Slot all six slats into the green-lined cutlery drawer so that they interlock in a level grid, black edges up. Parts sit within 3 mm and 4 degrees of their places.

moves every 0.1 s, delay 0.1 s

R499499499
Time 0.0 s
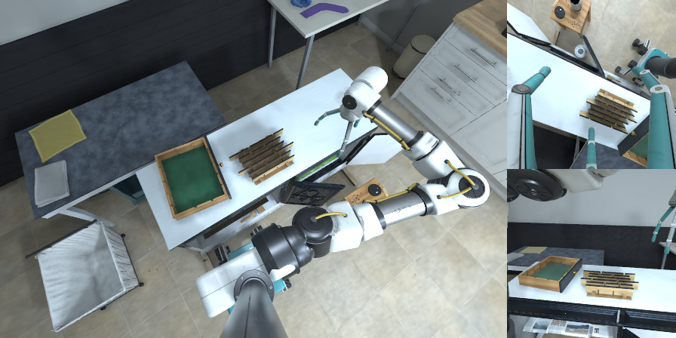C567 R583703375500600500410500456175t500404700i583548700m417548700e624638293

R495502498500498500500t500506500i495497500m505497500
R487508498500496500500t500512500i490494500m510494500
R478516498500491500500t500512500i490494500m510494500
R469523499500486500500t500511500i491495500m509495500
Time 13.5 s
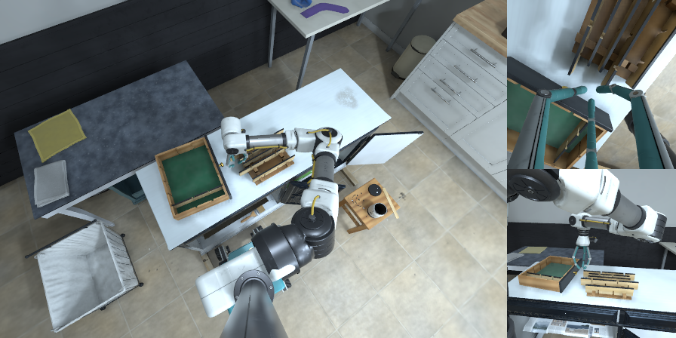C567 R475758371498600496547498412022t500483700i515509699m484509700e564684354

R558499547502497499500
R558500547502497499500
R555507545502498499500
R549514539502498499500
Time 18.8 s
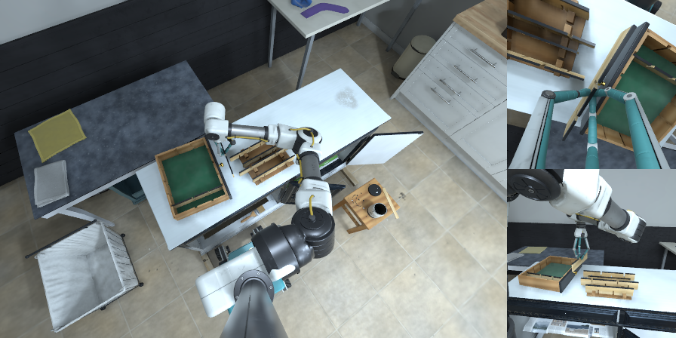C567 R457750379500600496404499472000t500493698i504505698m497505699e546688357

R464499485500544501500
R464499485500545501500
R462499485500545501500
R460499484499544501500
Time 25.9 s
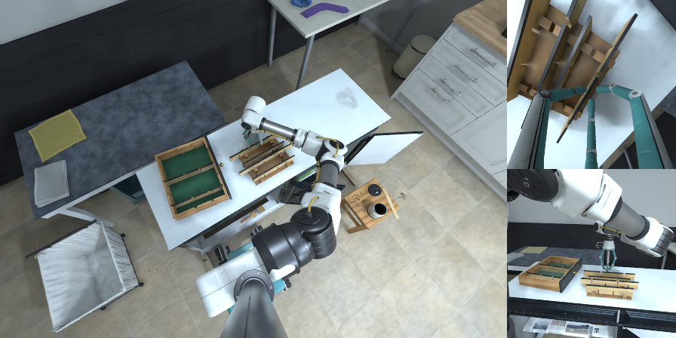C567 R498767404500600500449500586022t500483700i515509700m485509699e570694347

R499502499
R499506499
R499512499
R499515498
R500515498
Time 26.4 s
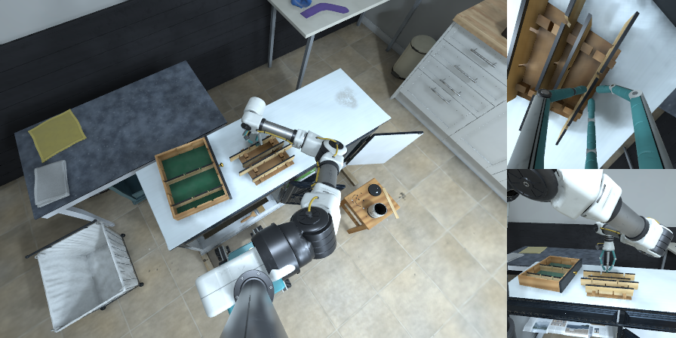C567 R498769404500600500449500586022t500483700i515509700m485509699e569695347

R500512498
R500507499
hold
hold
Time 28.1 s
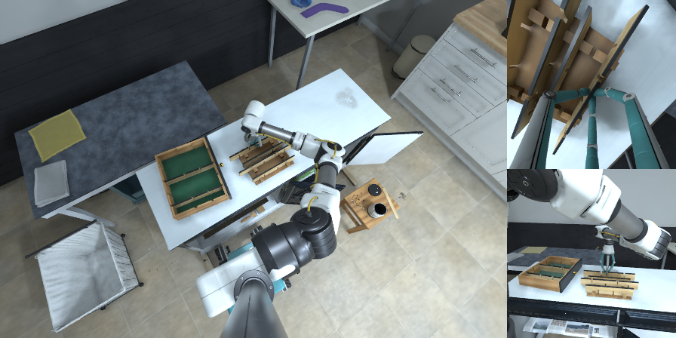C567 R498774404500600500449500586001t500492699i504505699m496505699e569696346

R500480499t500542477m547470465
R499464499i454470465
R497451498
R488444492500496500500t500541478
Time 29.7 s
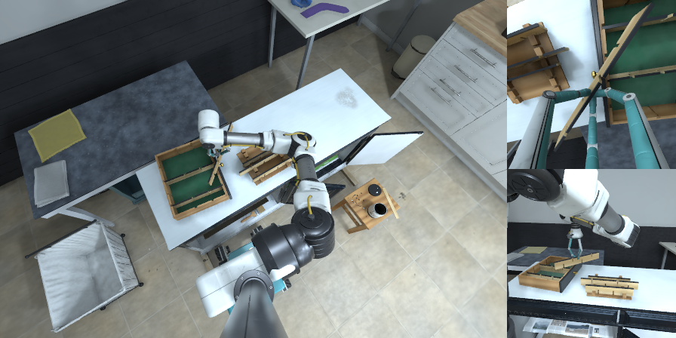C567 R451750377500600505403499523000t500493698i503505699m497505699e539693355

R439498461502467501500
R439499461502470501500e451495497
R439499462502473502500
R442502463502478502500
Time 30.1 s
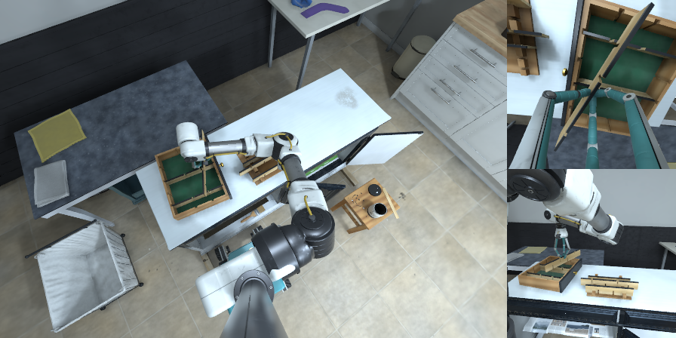C567 R430750364497600506401498485000t500493698i503505699m497505699e523693355

R447504466501482501500
R459508473501488501500
R472510482
R485508490
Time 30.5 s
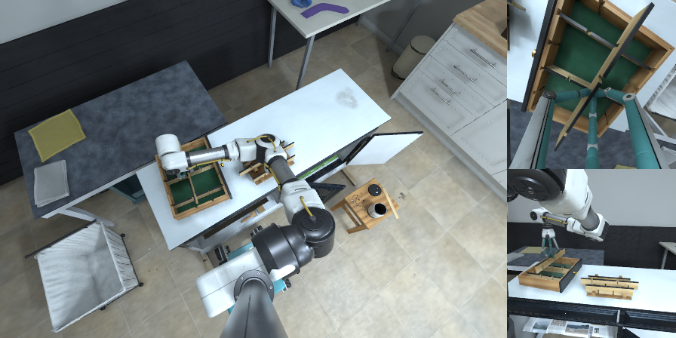C567 R413751354494600507407497463000t500493698i503505699m497505699e508692352

hold
hold
hold
hold
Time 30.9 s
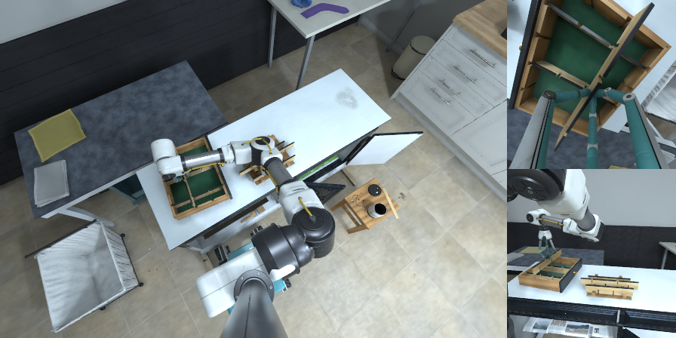C567 R409754352494600507408497461000t500493698i503505699m497505699e505693351

R500505499500499500500
R501511500501499500500
R501519500
R500522500
R500518498
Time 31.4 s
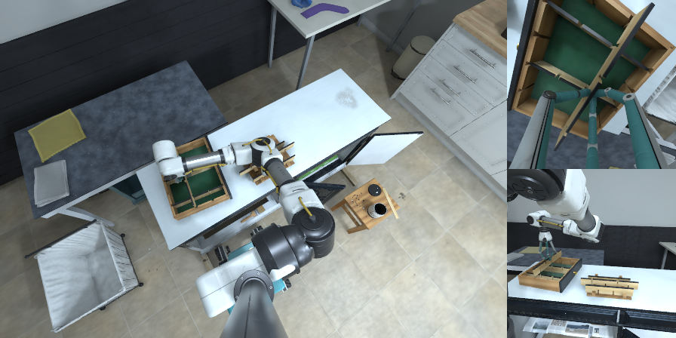C567 R409757352494600507408497460000t500493698i503505699m497505699e505694350

R500512496
R500510497
R500511498
R500509498
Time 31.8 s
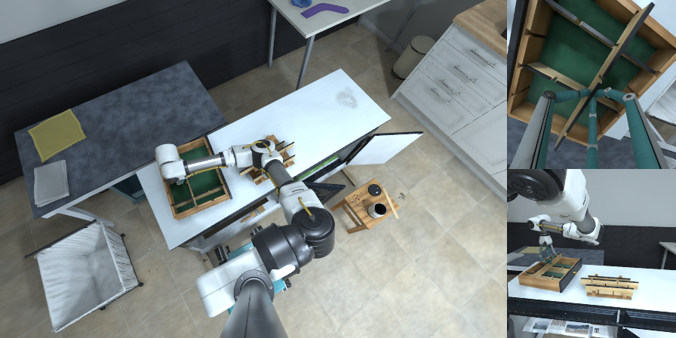C567 R409763352493599508408497460000t500493698i503505699m497505699e506697349

R500505498
hold
hold
hold
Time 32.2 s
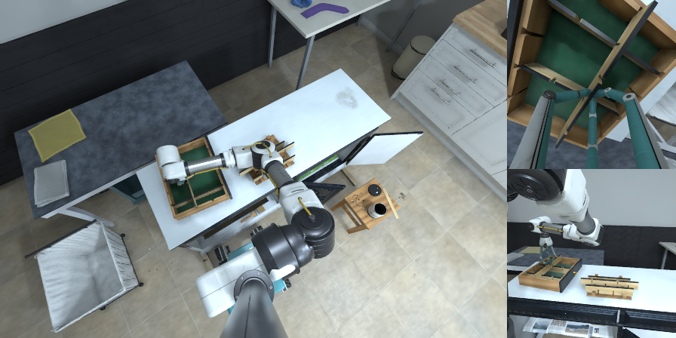C567 R409765352493599508408497460000t500493698i503505699m496505699e506698349

hold
hold
R501505499499500502500
R501510500498500504500
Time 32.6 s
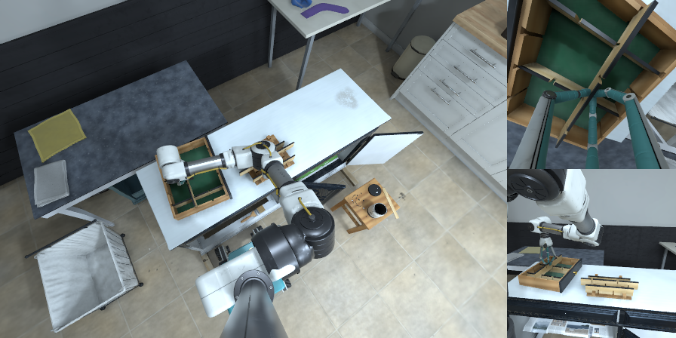C567 R409765352493599508408497460000t500493698i503505699m496505699e506698348

R501516500
R501519499
R500520498
R501520498
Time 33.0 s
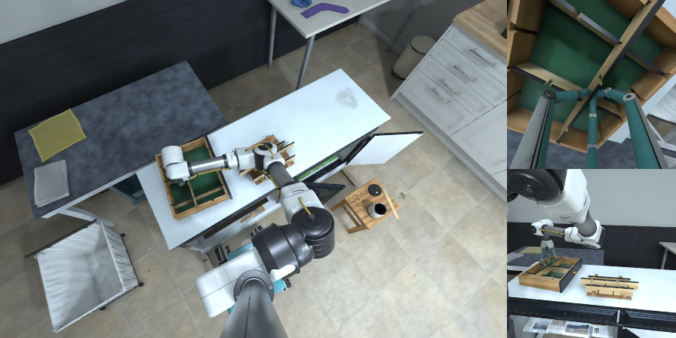C567 R409770353490599506409493460000t500494698i503506698m496506699e508700348

R501517498
R500514498
hold
hold
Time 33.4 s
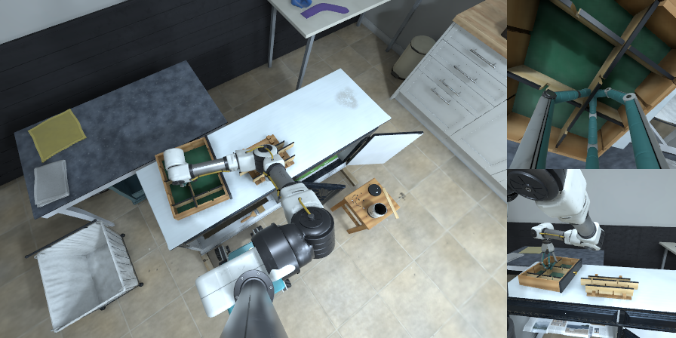C567 R409775352490599506409493460000t500494698i503506698m497506699e508702347

hold
Rt500532485i464476476m537476476
R500502498t500511496i487491494m513491494
R500501498t500499500i500500501m500500501
R500499498t500499500i501500500m499500500
R500491499t500499500i501500500m499500500
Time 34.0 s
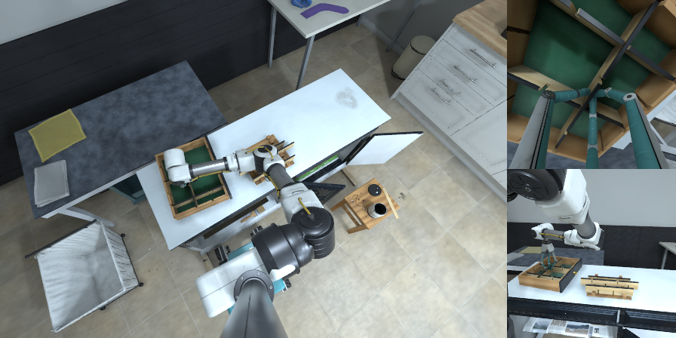C567 R409775352490599506409493460004t500491698i504507700m495507700e508702347

R501480499t500499500i501500499m499500499
R506464502500496500500t500495499i506502499m495502499e506483513
R515455504500492499500t500491500i509503499m491503499e514477518
R533458510500486499500t500493501i509502500m492502500
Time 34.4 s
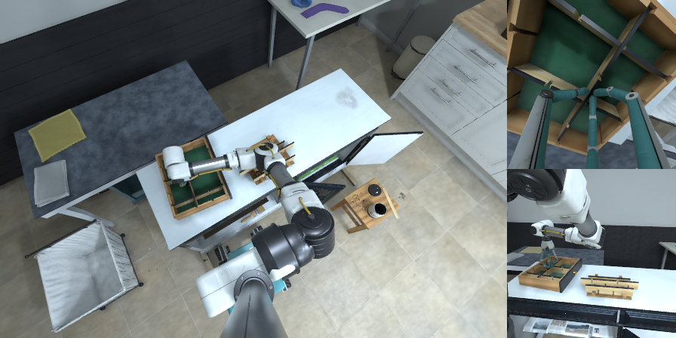C567 R410768353490599506409493458011t500487698i508508699m491508699e509700348

R550469515499481498500t500498502i505500501m496500501
R564482519499476498500
R569492520499472498500
R571497521499468498500
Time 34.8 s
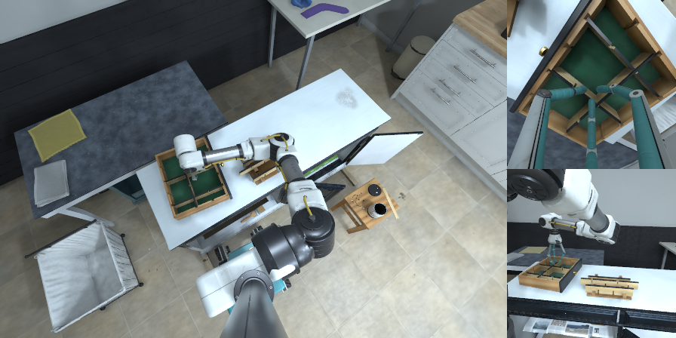C567 R427758358490599503421494439022t500483700i515509700m485509700e523694355

R571498521500466497500
R570498521500464497500t500499500
R570498520500462497500
R570499520500461497500
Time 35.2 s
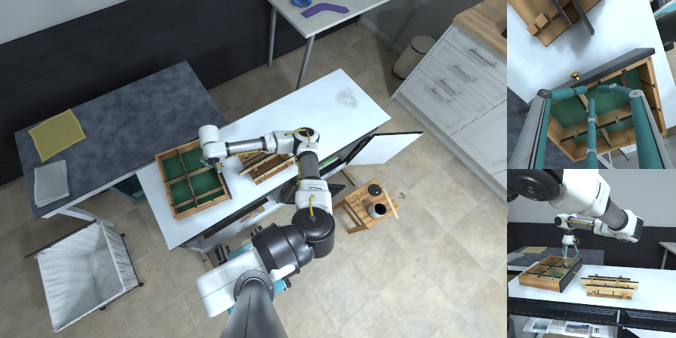C567 R450758364492600499450496413022t500483700i515509700m485509700e545689357

R570499520501461497500
R570499520501462497500
R570499520502463497500
R571499520502464497500
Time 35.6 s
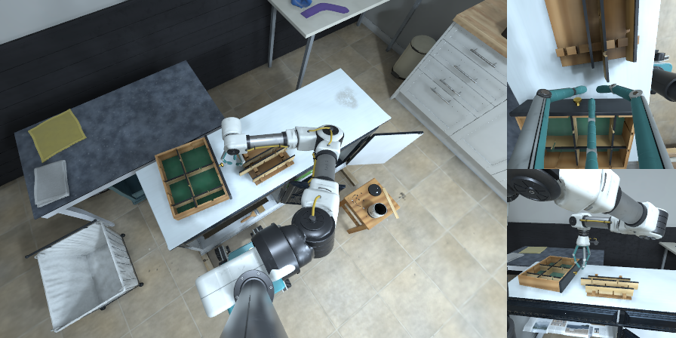C567 R474758371496600498492497400022t500482700i515509700m485509700e564682355

R571499520502465498500e553475481
R571499520502468498500
R569500520501471498500
R565507518501476498500
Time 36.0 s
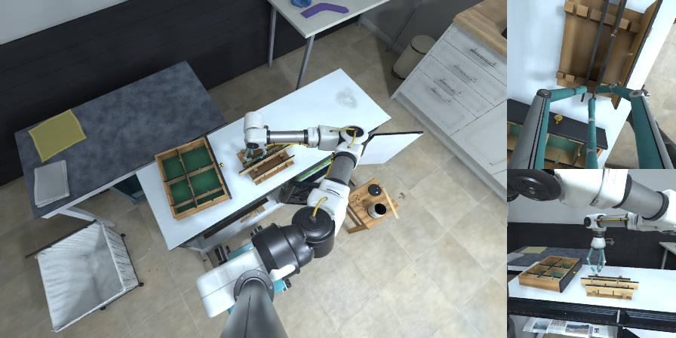C567 R498758378499600499530499405022t500482700i515509700m485509700e582674349

R558515516501480499500
R542521511501487499500
R524522506
R509516502
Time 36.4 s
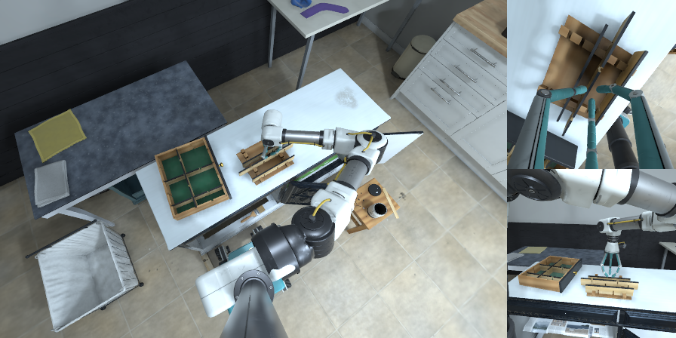C567 R515764383500600499550500413022t500482700i515509700m485509700e593670341

hold
R500502499
hold
hold
R499503499
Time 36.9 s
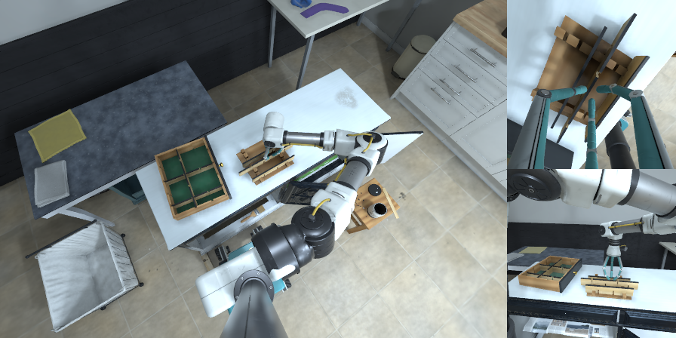C567 R517767384500600500551500414022t500482700i515509700m485509700e594671340

R499507499
R499512499
R500515499
R500515498
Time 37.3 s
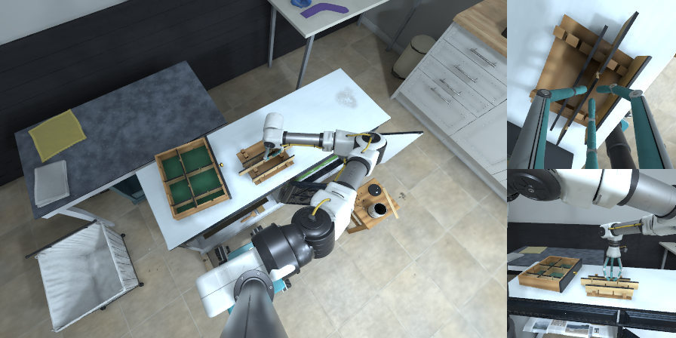C567 R517769384500600500551500414022t500482700i515509700m485509700e594672341

R499512498
R499507499
hold
R500500499
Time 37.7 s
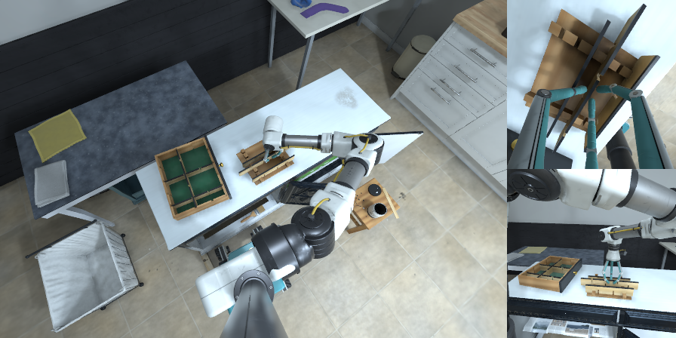C567 R517774384500600500551499414022t500482700i515509700m485509700e593674341

hold
hold
Rt500506500i496497500m504497500
hold
Rt500506500i495497500m504497500
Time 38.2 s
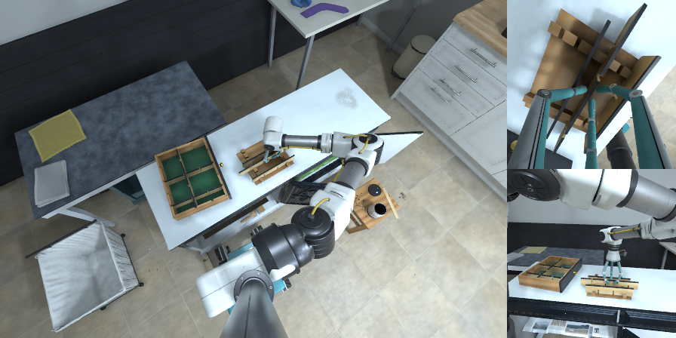C567 R517774384500600500551500414020t500484700i515509700m486508700e593674341

Rt500506500i495498500m505497500
Rt500506500i495498500
Rt500501499i495497500m505497500
Ri500499500m505496500
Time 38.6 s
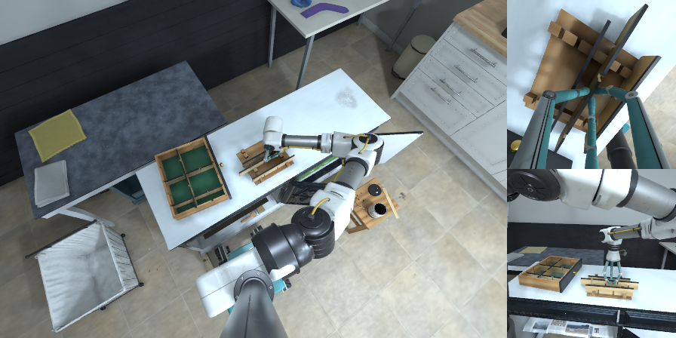C567 R517774384500600500551500414008t500490701i509506700m491506700e593674341

Rm506496499
Rt500512496i490493495m509493495
Rt500528489i469482484m528482483
Rt500541479i454473469m544473468
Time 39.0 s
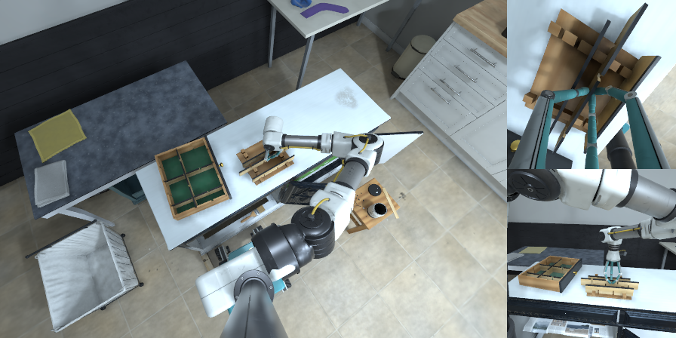C567 R517774384500600500551500414004t500489700i507505699m496504700e593674341

Rt500543477i452471465m547470464
R499493498m547471464
R499484498
R500469499
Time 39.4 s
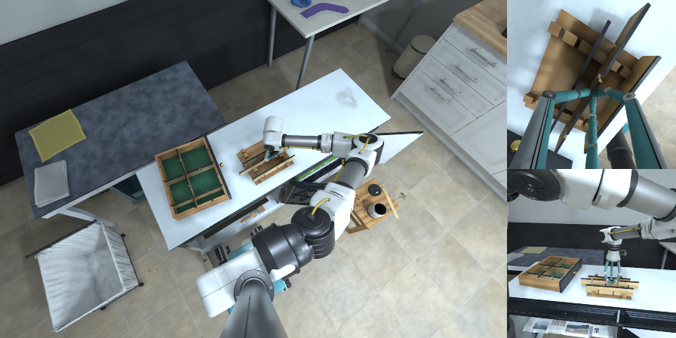C567 R517774384500600500551500414000t500493698i503505698m497505699e593674341

R500453499
R490444496500504501500
R474445491500511501500e493486509
R456456486499521501500
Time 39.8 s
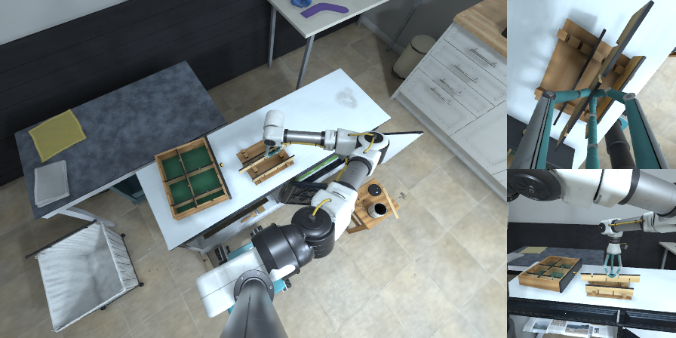C567 R516761384500600500550500413000t500493698i503505698m497505699e595669340

R441472482499529501500
R433486480498535501500
R431494479499539501500
R433498479499541502500
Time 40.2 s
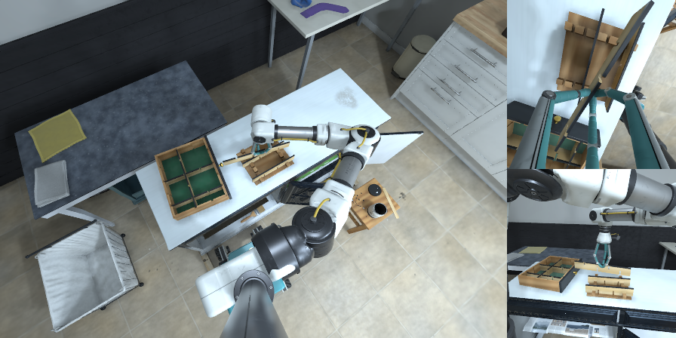C567 R499750379498600499523500403000t500493698i503505698m497505699e586670347

R436499480499542502500
R438499480500542503500e456516515
R438498480500542503500
R438499480500542503500
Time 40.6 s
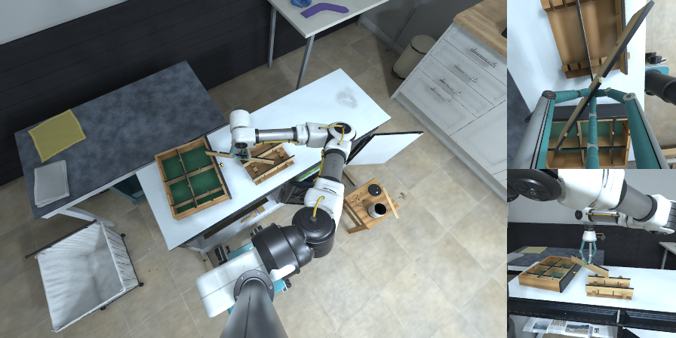C567 R478750373496600499476499403000t500493698i503505698m497505699e570676354

R436498480500543503500
R434499479501542503500
R430499478501541502500
R430501477501537502500
